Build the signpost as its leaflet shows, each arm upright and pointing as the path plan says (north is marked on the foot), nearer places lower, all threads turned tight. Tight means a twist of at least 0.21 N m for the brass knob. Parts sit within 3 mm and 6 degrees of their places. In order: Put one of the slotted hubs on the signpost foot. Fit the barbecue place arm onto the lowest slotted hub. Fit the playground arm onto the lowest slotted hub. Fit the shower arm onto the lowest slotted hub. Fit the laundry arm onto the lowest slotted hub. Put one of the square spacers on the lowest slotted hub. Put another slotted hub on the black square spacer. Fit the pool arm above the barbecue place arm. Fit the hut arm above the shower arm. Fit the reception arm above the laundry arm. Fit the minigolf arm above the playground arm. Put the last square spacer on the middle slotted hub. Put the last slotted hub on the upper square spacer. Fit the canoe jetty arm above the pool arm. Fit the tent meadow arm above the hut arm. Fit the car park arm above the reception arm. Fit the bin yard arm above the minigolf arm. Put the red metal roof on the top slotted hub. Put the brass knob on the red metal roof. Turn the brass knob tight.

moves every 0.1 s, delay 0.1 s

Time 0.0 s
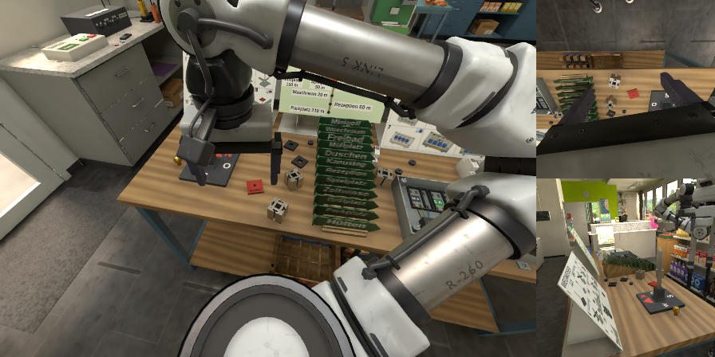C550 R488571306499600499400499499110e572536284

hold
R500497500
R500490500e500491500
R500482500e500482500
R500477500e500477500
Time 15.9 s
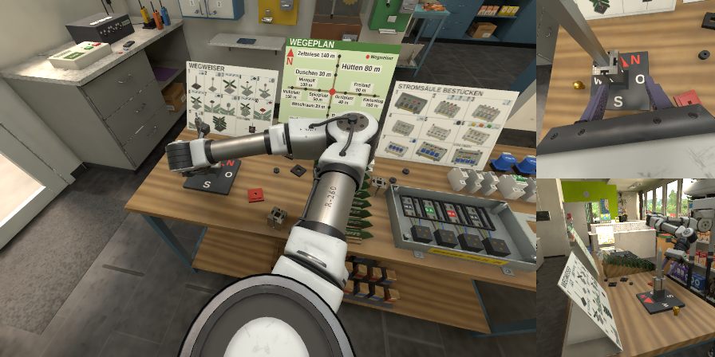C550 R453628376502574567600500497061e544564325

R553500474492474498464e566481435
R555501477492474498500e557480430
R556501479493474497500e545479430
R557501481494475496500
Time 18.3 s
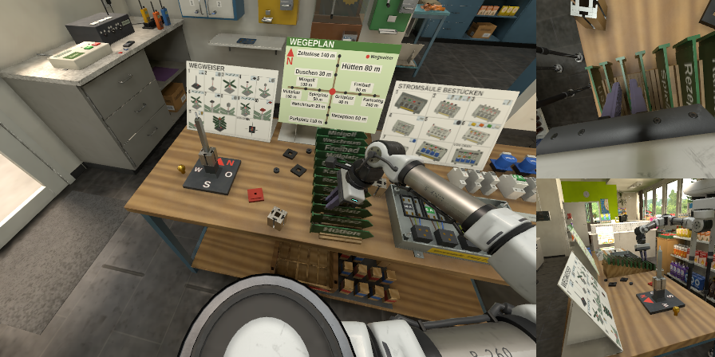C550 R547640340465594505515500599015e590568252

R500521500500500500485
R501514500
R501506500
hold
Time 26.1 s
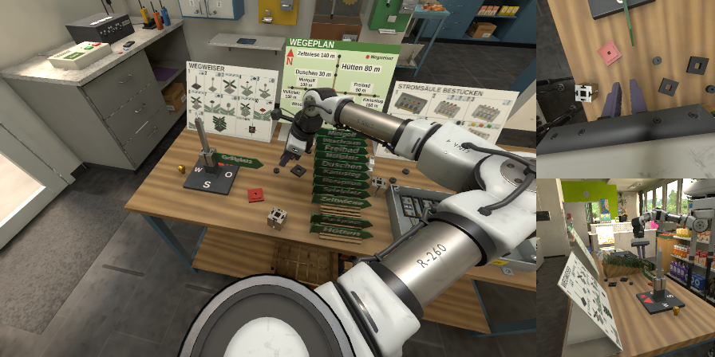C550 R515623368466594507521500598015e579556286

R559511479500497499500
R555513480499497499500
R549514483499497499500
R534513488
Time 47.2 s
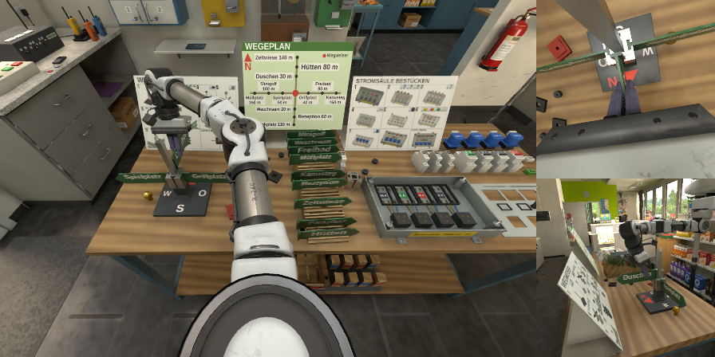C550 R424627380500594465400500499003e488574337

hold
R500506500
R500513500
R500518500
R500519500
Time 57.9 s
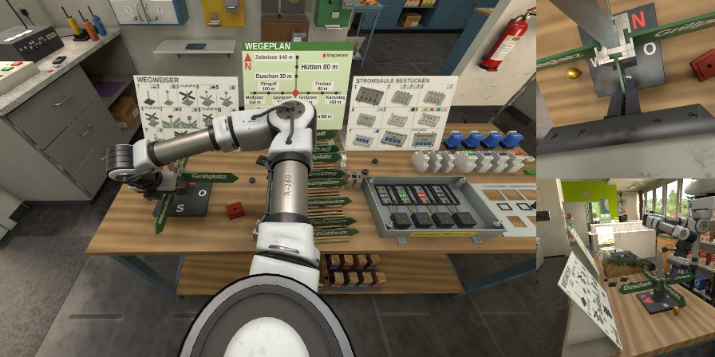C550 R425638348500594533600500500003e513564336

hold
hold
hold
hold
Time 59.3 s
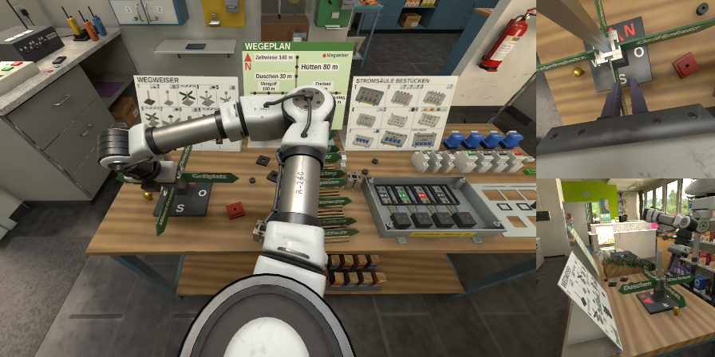C550 R430624346500594535600500500016e519556333

R559494527507506499533
R561496528508509499500
R560500528509513499500
R558503527509517498500
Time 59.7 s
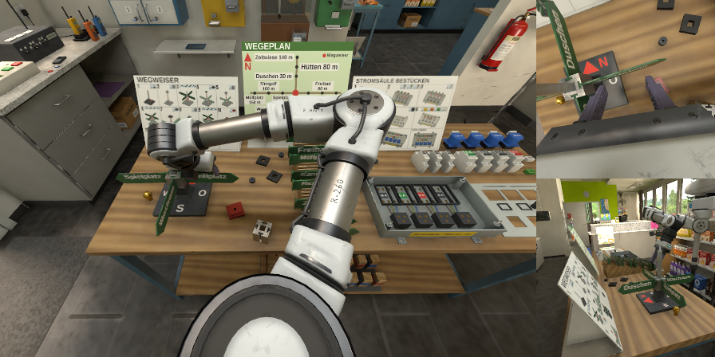C550 R453621356504589545600500492064e539553325

R556506526510520498500
R555510526510522497500
R554515526510520496500
R553521527509517496500
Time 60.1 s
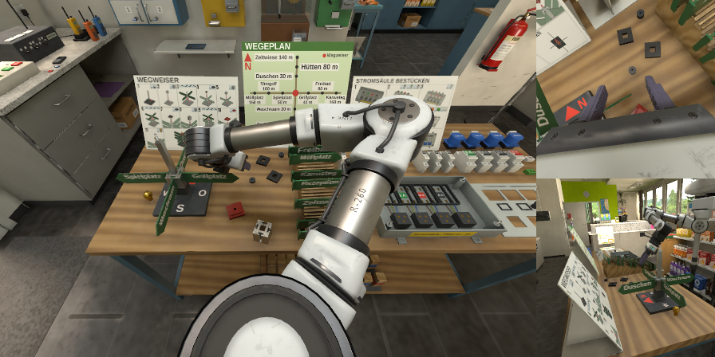C550 R477624367519582553594500465064e550553318

R550529527508511496500
R546536526507506496500
R539539524506501496500
R531538521505499497500
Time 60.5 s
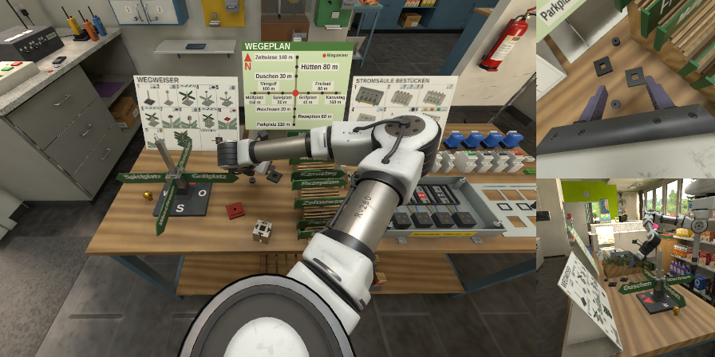C550 R497636378534575557586500449064e556559315

R520531514503498498500
R510521508e501509501
R503510503
R500503501
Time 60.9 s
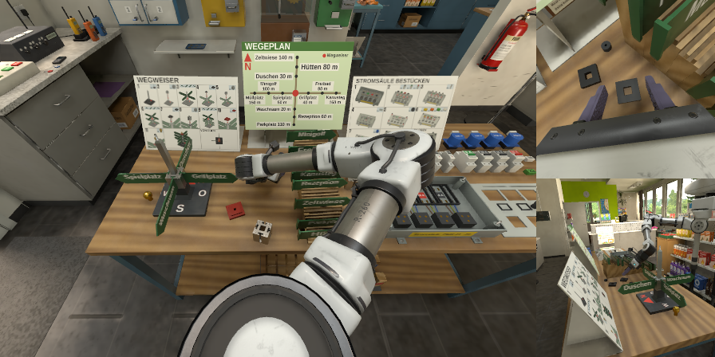C550 R507649385535571561587500450064e559566314

hold
hold
R498504500
R497509500500501500500
R499516501
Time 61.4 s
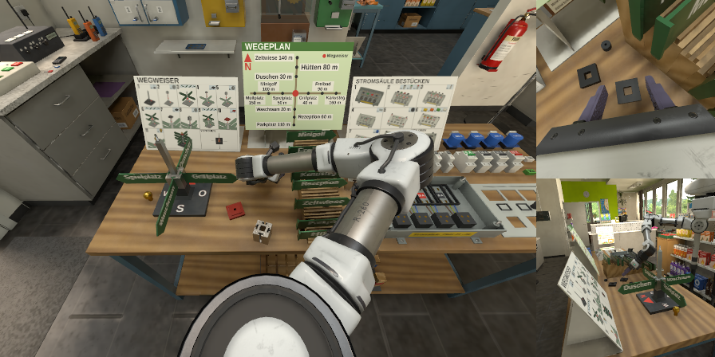C550 R507650385535571561587500450064e559567315

R501519503
R502519504
R501518503501500500460
R501511502501500500460
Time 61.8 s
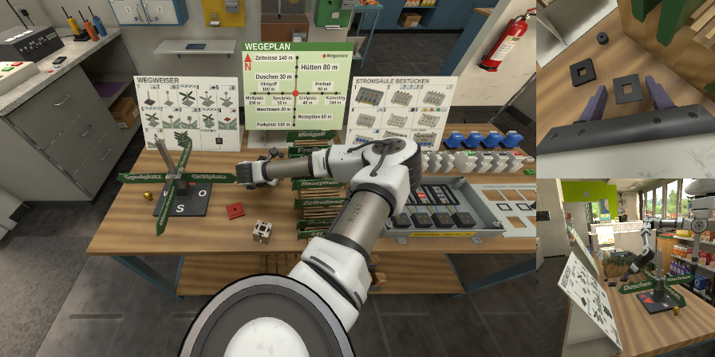C550 R507657386536571561586500450064e558572317

R500505501500500500460
hold
R500500500
R500500500500500500460
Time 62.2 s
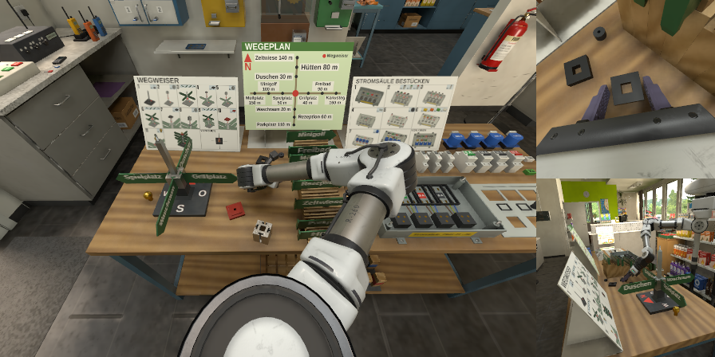C550 R507661386536570561586500450050e557574317

R500500500500500500490
R500500500500500500490
R500500500500500500490
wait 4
R500493499
R498483498
R495467495500499500500e502476496
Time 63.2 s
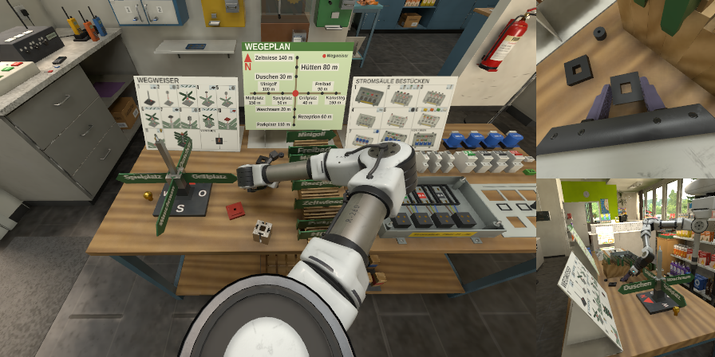C550 R507660386536571561586500450047e557574317

R489455491499497500500e502467494
R479449486497493501500e503463491
R469450483496489502500e501465491
R461455480495485502500e498468492
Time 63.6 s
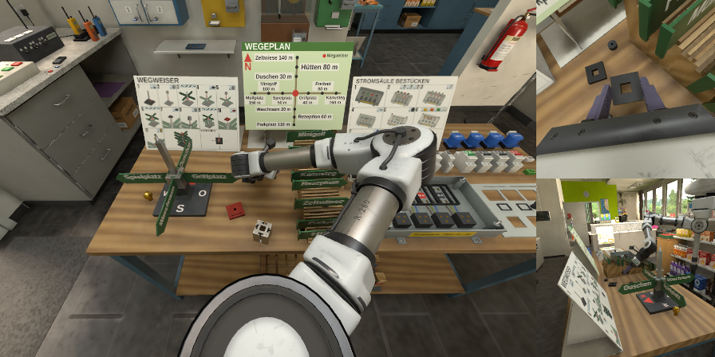C550 R504645384533571562588500453047e558561314

R456459478495483501500
R452462476496484501500e496490500
R451463475498485501500e493498505
R449465475500486500500
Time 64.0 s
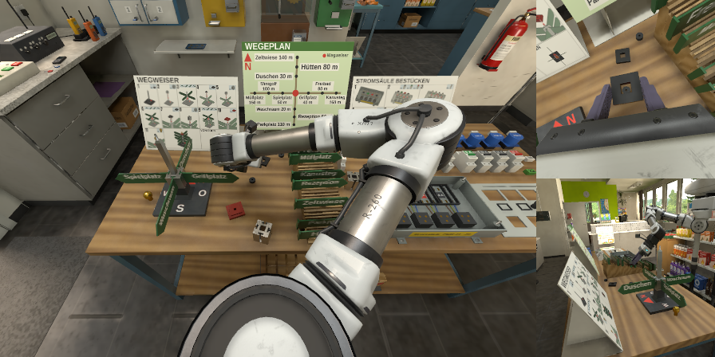C550 R485624374517576563597500475047e557551312

R448466476501487500500
R447467476501490500500e472502520
R446468476501493500500e466504524
R446469477502495500500e457494523
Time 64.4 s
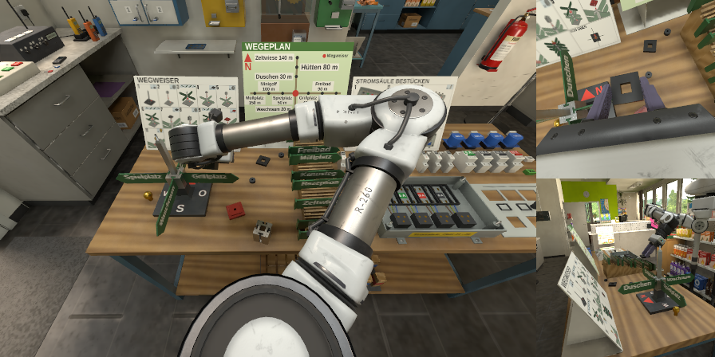C550 R464610364505575565600500493047e549549318

R445469478503496500500e450481518
R444469478503497501500
R445469479502498501500
R449472480502498500500
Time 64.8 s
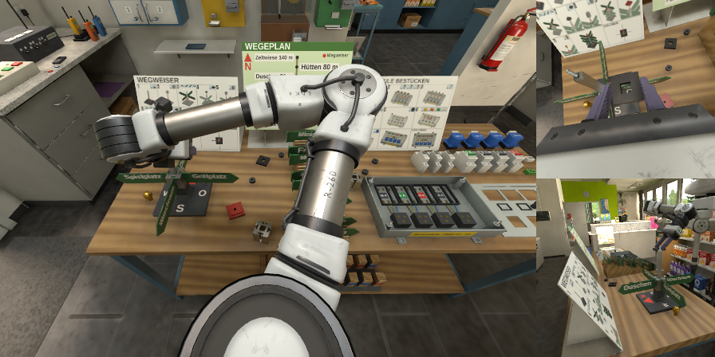C550 R441597355501573568600500499047e529544326

R454475483502499500500
R466481489502499500500
R478488495
R490495499
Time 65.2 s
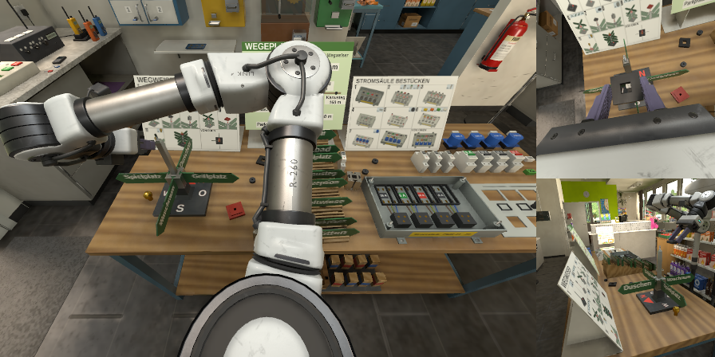C550 R423587348500572570600500500047e509538328

hold
hold
R503501509501500501500
R506502519
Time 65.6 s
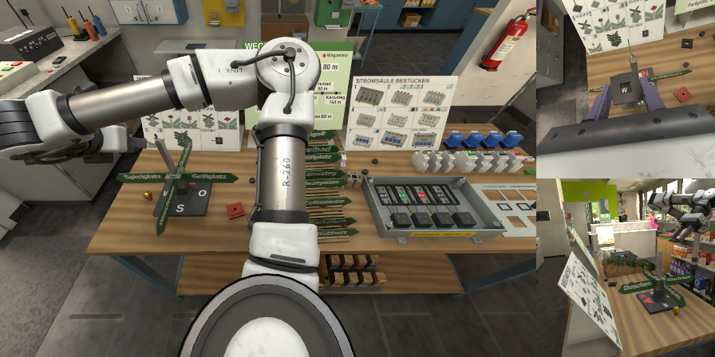C550 R419585348500571570600500501047e507537328

R509504529501500500500e514519507
R509505533502499500500e514525509
R509505532
R507504526502500500500
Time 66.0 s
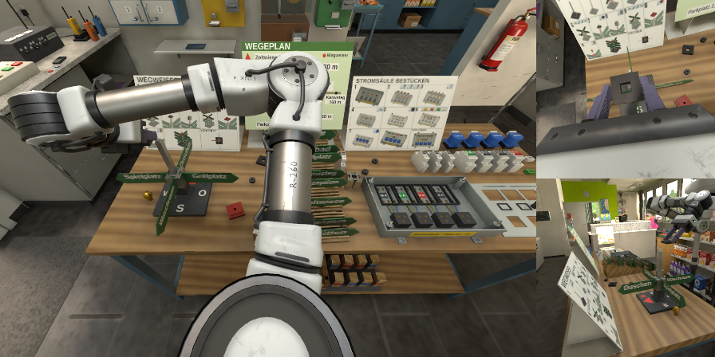C550 R423587358499570571600500501047e512543330

R505504516
R502507508501500500500
R501511502
R500513500
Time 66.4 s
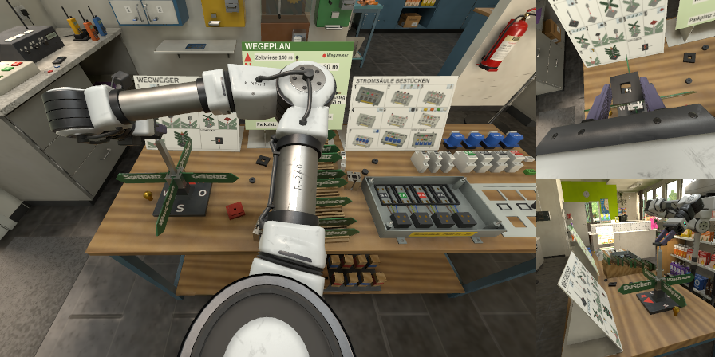C550 R425589366499569573600500501047e515546331

R500515500
R499517500
R499523500
R500531501
